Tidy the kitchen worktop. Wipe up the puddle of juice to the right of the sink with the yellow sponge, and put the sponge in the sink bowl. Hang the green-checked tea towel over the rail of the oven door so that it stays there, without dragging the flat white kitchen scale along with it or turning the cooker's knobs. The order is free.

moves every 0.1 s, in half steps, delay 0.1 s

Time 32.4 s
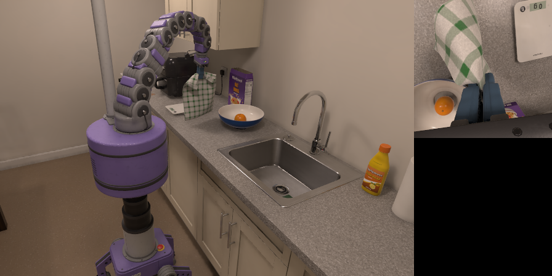C528 R495624680494599512453487587009e472538624

hold
hold
hold
hold
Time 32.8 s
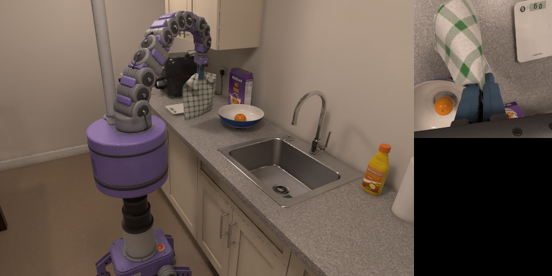C528 R495624680494599512453487587009e472538624

hold
hold
hold
hold
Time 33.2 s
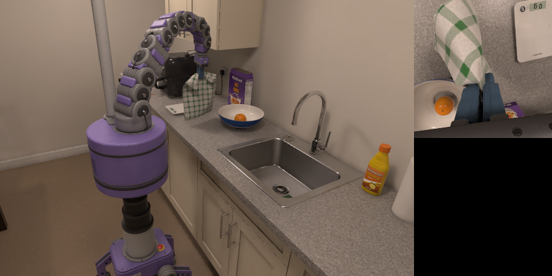C528 R495624680494599512453487587009e472538624

hold
R495496496500504500500
R492496495500508500500
R487496494500516500500
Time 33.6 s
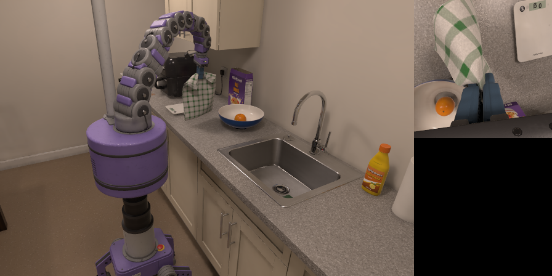C528 R494624680494599512454487588009e472538624

R478496493500524500500
R473494491500530500500
R469492489500534500500
R469494489500536500500
